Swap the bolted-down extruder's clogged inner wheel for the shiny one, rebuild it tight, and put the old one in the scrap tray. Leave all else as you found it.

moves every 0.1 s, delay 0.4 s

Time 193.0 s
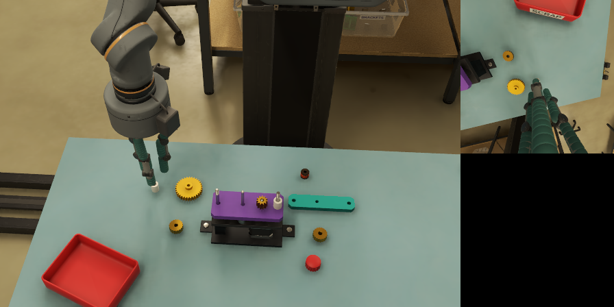C549 R458703411500600500409500458026e478584443

hold
hold
hold
R500506500
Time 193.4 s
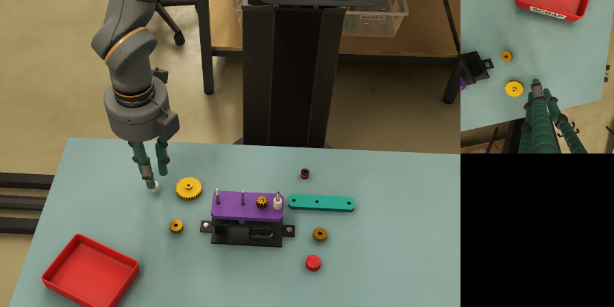C549 R458704411500600500410500457026e478585443

R500513500
R500517499
R500517499
R500512500
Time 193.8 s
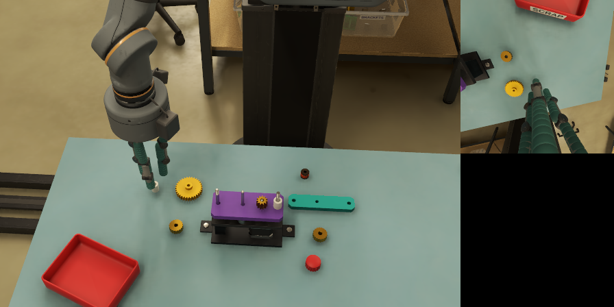C549 R458705411500600500410500457026e478585442

R500507501500501500500
R500503500
R500502500500500500484
hold
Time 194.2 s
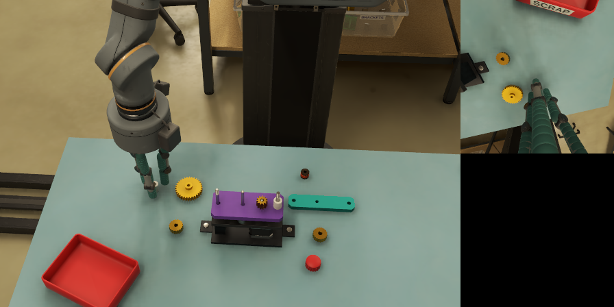C549 R458712411500600500410500457026e476590439

hold
hold
hold
R500500500500500500496
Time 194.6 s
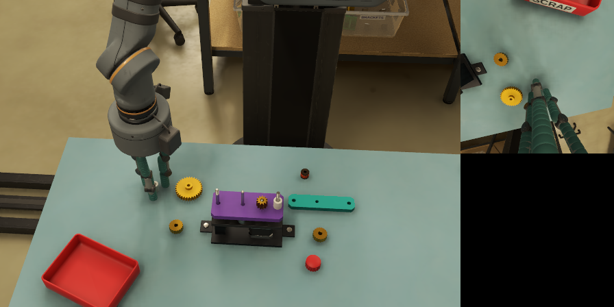C549 R458713411500600500409500458022e476590439

R500500500500499500496
R500500500500499500505
hold
hold
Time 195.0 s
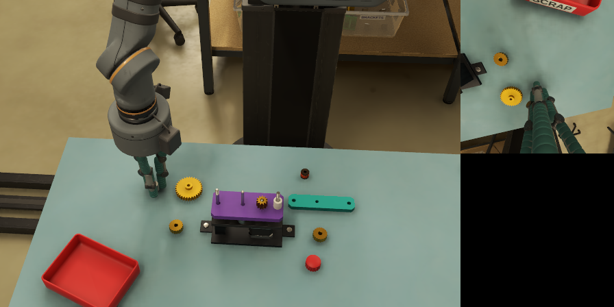C549 R458713411500600500409500458013e476590439

R500495500
R501487500
R501476500
R501467499
R506461496
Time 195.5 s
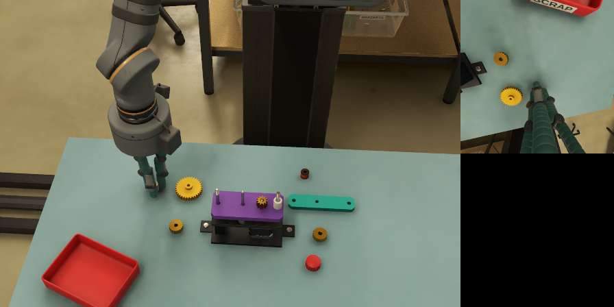C549 R458713411500600500410500457013e476590439

R513459491
R522461484
R530467479
R535474476
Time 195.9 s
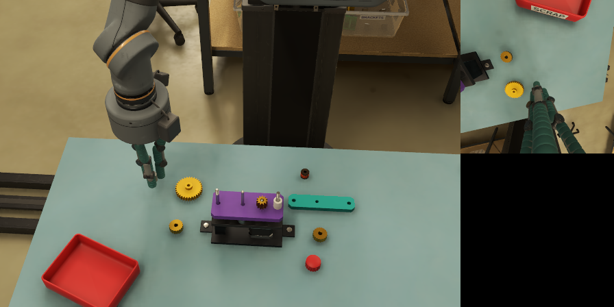C549 R458701411500600500410500457013e480582444

R537480474
R538486473
R537492475
R530499480
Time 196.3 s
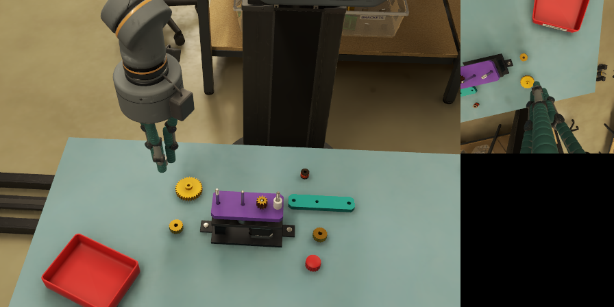C549 R469685404500600500410500457013e491576445

R521503485
R511505491
R504505497
R501503499
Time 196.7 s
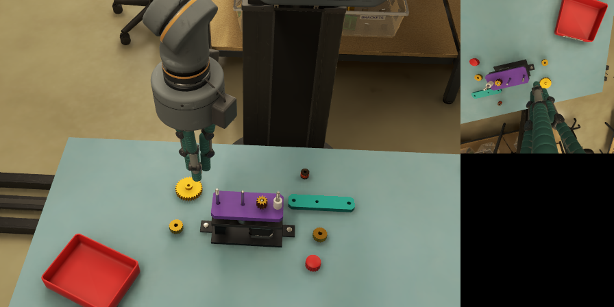C549 R485680393500600500410500457013e501577440

hold
hold
hold
hold
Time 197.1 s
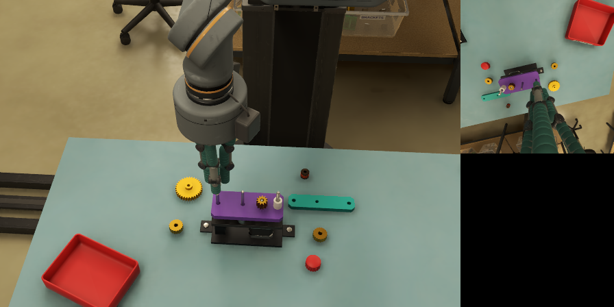C549 R489682389500600500410500457013e502578438

R500502500
R500504500
R500505500
R500506500
R500506500
R500505500
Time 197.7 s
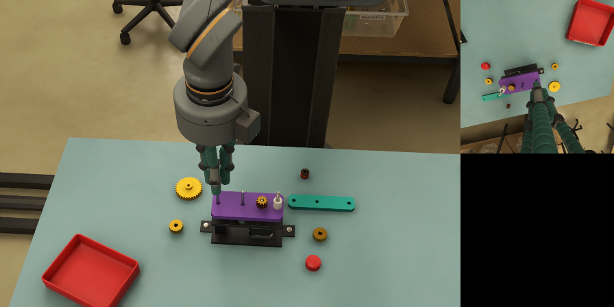C549 R489682389501600500410500457013e502578437

R500504500
hold
hold
hold
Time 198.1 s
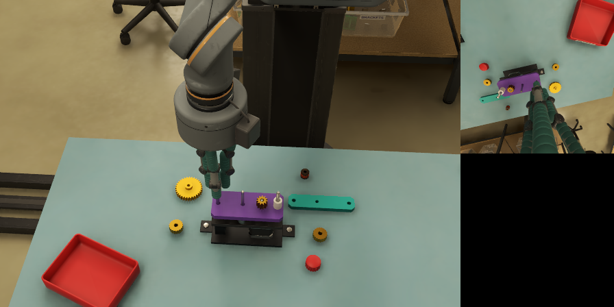C549 R489685389500600500410500457013e502579436

R500506501
R500513500
R500517500
R500517500
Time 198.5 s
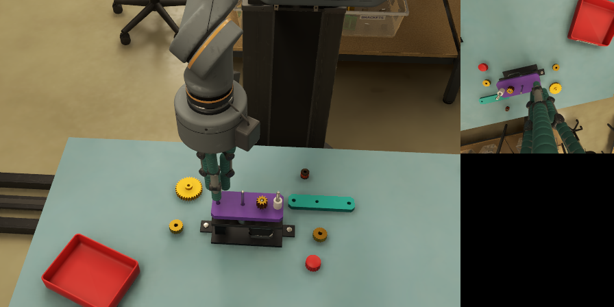C549 R489686389501600500410500457013e502579436

R500512500
R500507500
hold
hold
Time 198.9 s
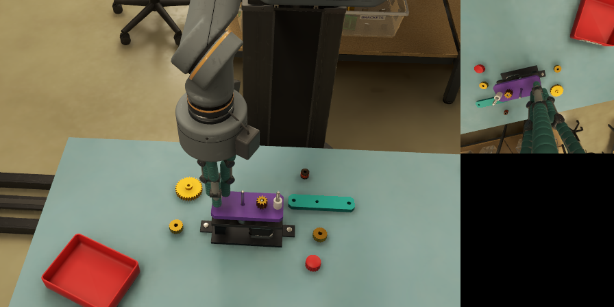C549 R489691389500600500410500457013e501581435

R500501500
hold
R500501500500501500510
hold
R500501500500500500500
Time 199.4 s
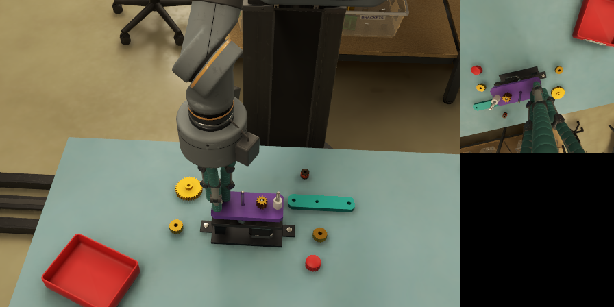C549 R489694389500600500410500457013e501583433

hold
R500499500
R500493500
R500487500
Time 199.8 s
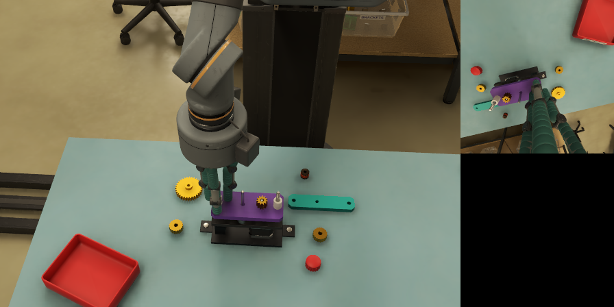C549 R489694389500600500409500458023e501583433

R500480500
R500474500
R499472501500499500500
R497473504500499500535
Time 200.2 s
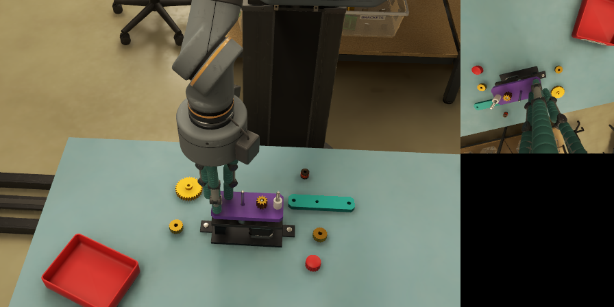C549 R489691389500600500409500458023e501582434

R490479514500498500500
R483489524501498500500
R477505531501498500500
R475520533
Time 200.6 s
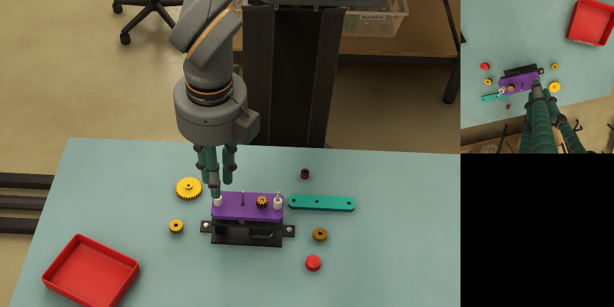C549 R488680390500600499410500457024e502576439

R478534529500499500500
R484542523500498500500
R490542515
R494538508500499500500
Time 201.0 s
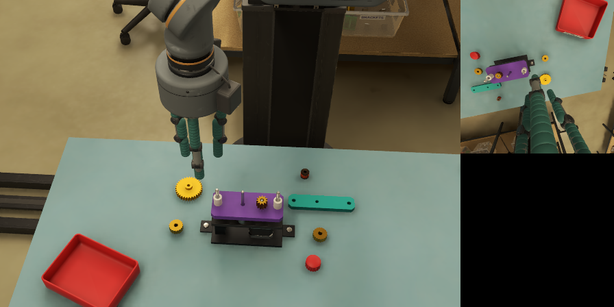C549 R479681403500600500411500454056e497572447

R497529504500499500500
R499519502
R500509501
hold
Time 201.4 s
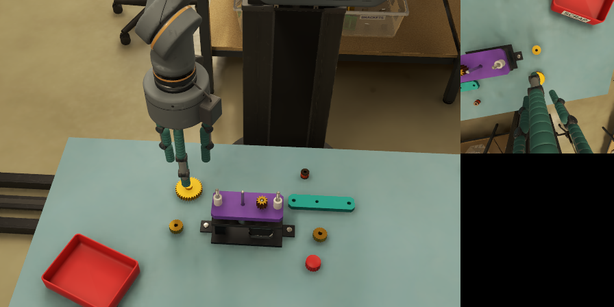C549 R474699410500600500412500452058e489579443

hold
hold
hold
R500506499
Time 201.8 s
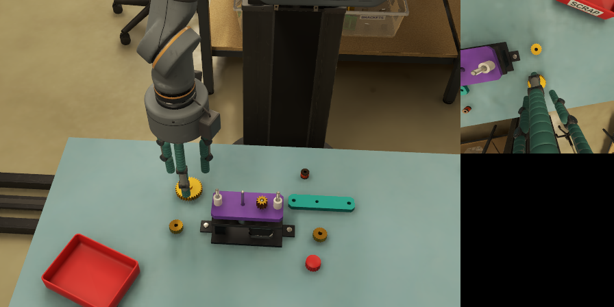C549 R474704410500600500412500452058e488581440

R500513500
R500517500
R500517500
R500512500
R500507500
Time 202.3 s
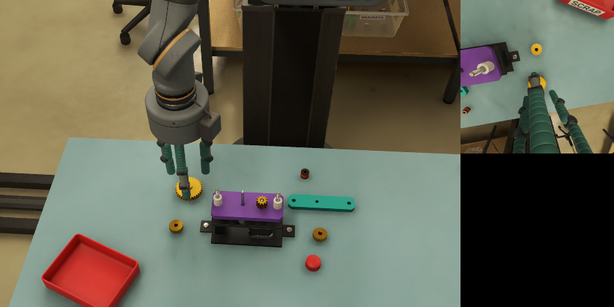C549 R474707410500600500412500452058e487583439

R500503500
R500501500500500500484
hold
hold
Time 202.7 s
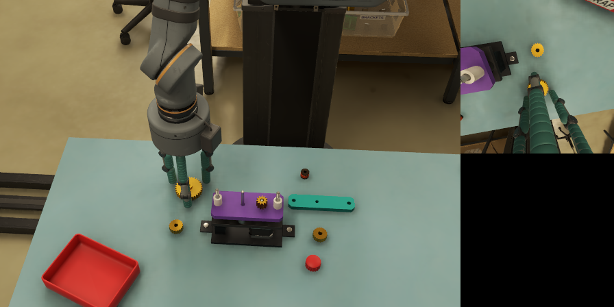C549 R474712410500600500412500452058e486587436

hold
hold
hold
R500500500500500500494
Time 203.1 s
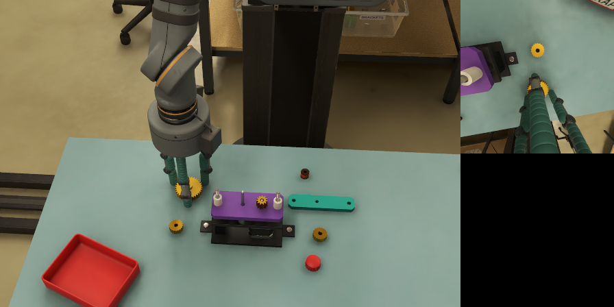C549 R474712410500600500412500452047e486587436

hold
hold
R500494500
R501485500
R501470500
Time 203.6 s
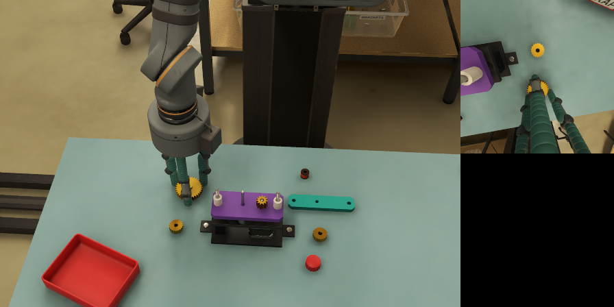C549 R474712410500600500412500452046e486587436

R503458498
R507451494
R513449488
R522454481
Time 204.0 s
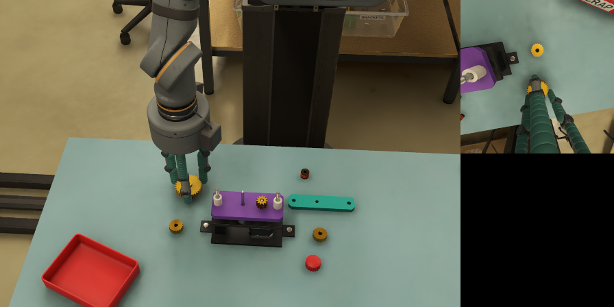C549 R474708410500600500412500452046e488582439

R530462475
R536475470
R539487466
R535501470
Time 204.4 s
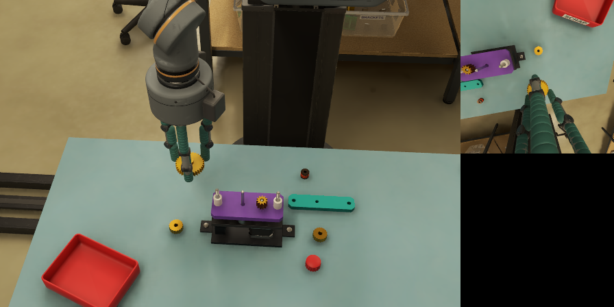C549 R478687407500600499412500452046e496573447

R527509476
R515511486
R507509494
R502505499499500500500
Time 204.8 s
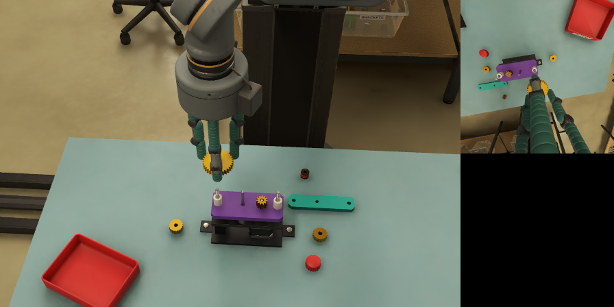C549 R493678394500600500412500452046e506574441

hold
hold
hold
hold
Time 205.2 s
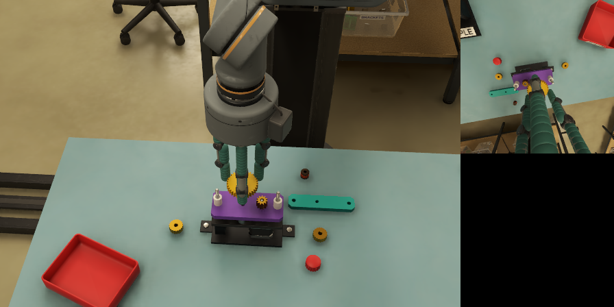C549 R499682388500600500412500452046e509577437

R499501500
R500504500
R500505500
R500506500
R500505500
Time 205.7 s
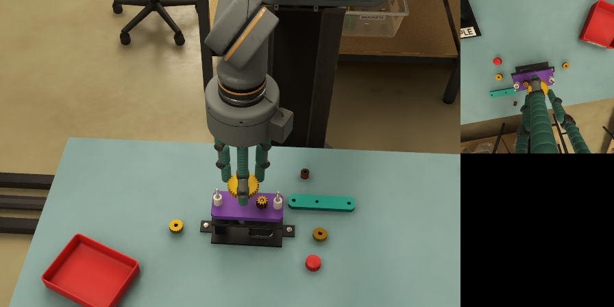C549 R499682388500600500413500452046e509577437

R500505500
R500505500
R500504500
hold
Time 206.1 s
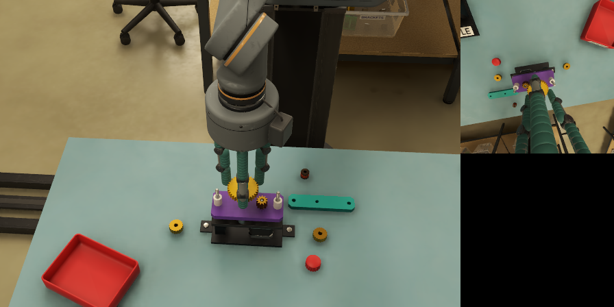C549 R499684388500600500413500451046e508578436

hold
R500506501
R500512501
R501515500
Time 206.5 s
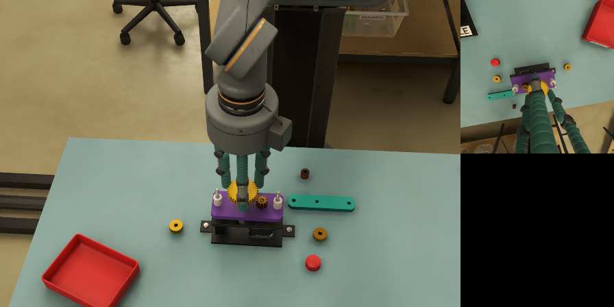C549 R499686388500600500413500452046e508578436

R500515500
R500512500
R500507500
hold
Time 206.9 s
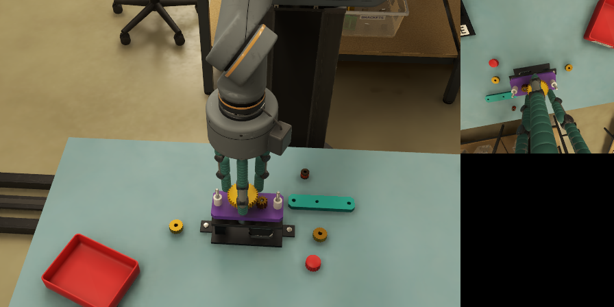C549 R499690388500600500412500452046e508580434

hold
R500501500500500500510
R500501500500500500509
hold
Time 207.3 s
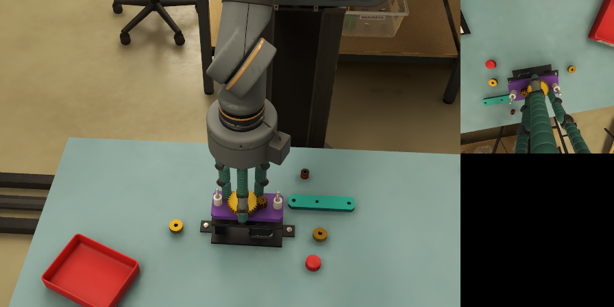C549 R499693388500600500412500452046e507582432

hold
R500499500
R500493500
R500487500
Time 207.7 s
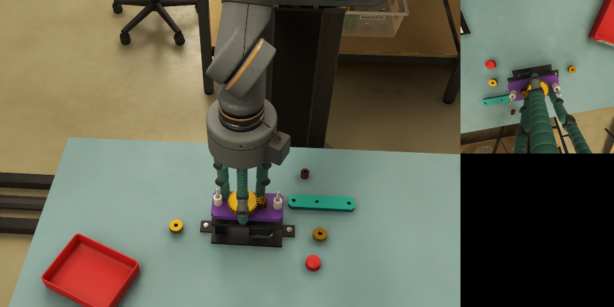C549 R499694388500600500412500452055e507582432

R500479500
R500474500
R501473500
R503476501501501500500
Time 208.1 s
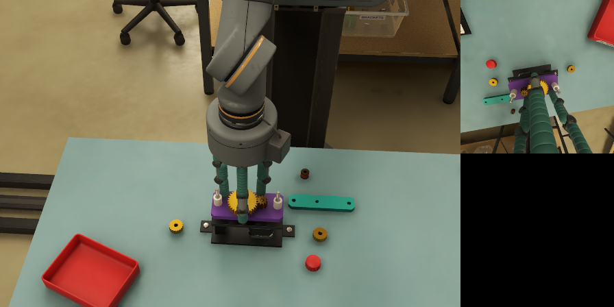C549 R499691389500600500412500452055e508580434

R513480505
R525486510500501500500
R538495516500502500500
R546504519
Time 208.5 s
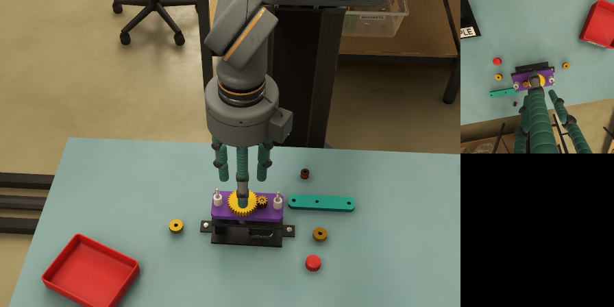C549 R500680389500600500412500452055e509576438

R547513519501501501500
R544522518501502500500
R539532516
R531538514500501500500
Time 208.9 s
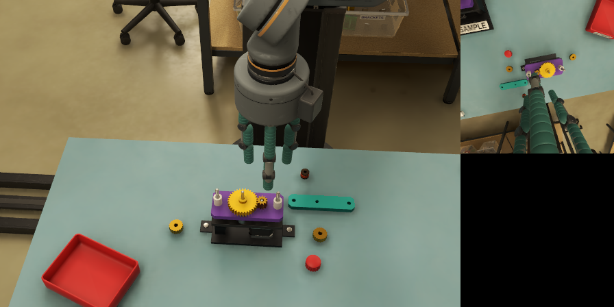C549 R512677394500600499411500454055e515571443

R521540510500501500500
R513539506500502499500
R506530502
R501518500
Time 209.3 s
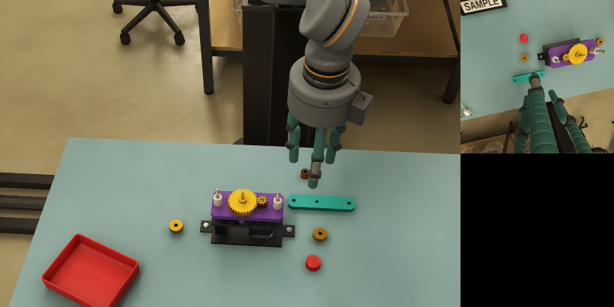C549 R532690401499600500410499456055e529572440

R500508500
hold
hold
hold
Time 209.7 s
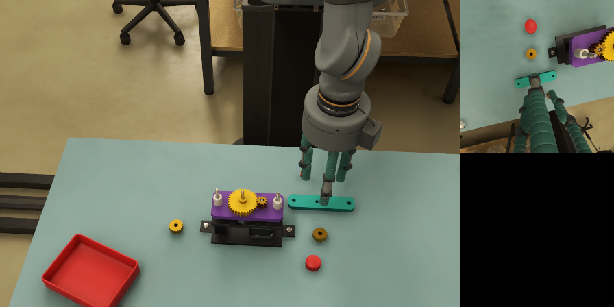C549 R535703403500600500409500458055e532579432

hold
R500507500
R500514500
R500518500
R500517500
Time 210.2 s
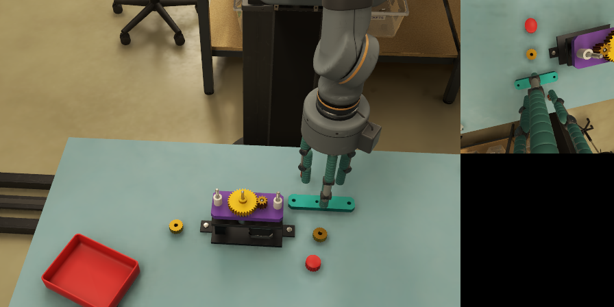C549 R535704403500600500409500457055e532579432

R500512500
R500507500
R500503500
R500501500500500500482
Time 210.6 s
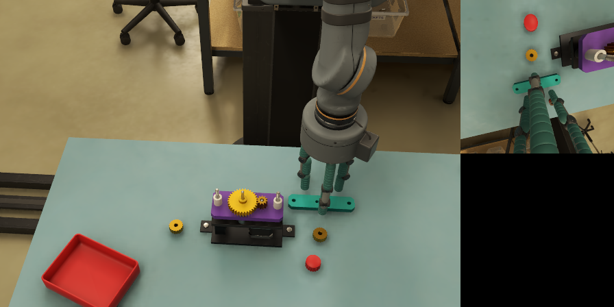C549 R535711403500600500409500458055e532584428

hold
hold
hold
hold
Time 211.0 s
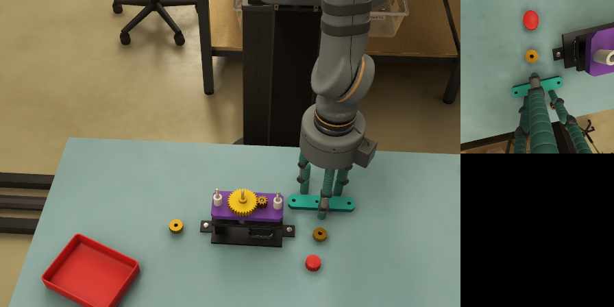C549 R535713403500600500409500458055e532585427

hold
hold
R500500500500500500493
R500500500500500500504
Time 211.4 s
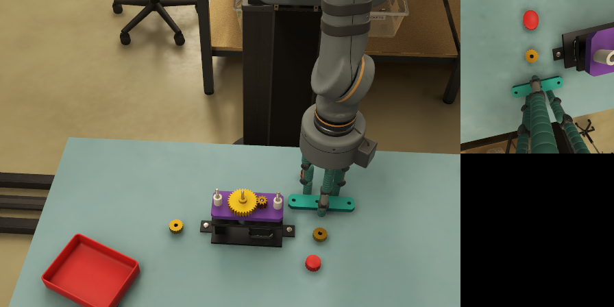C549 R535713403500600500409500458042e532585427

hold
hold
R500495500
R500487500
R500475500
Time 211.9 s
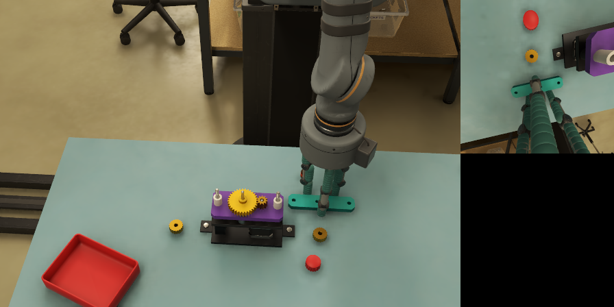C549 R535713403500600500409500458041e532585427

R499465500
R494458498
R487454495
R478456491
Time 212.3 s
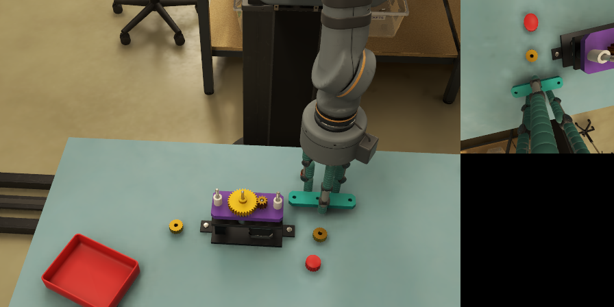C549 R535707403500600500409500458041e532581430

R470462488
R462470485
R457480483
R456490482
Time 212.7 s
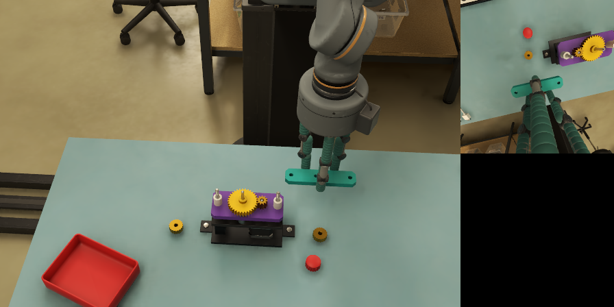C549 R530688401500600500409500457041e527571441

R458498483
R466505486
R476509491
R488509495
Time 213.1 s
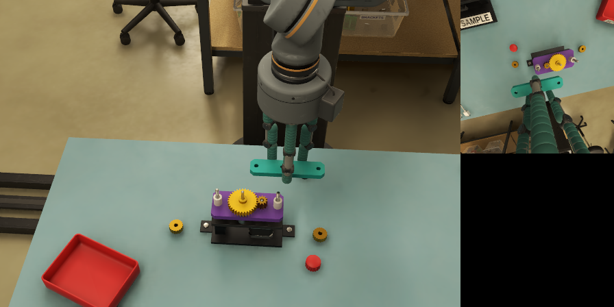C549 R513678394501600500410501457041e517571442

R496506498
R499503499
hold
R500500500
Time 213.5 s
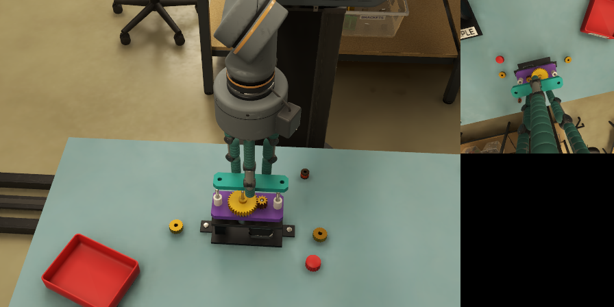C549 R501681390500600500410501457041e510575438

hold
hold
hold
hold
R500501500
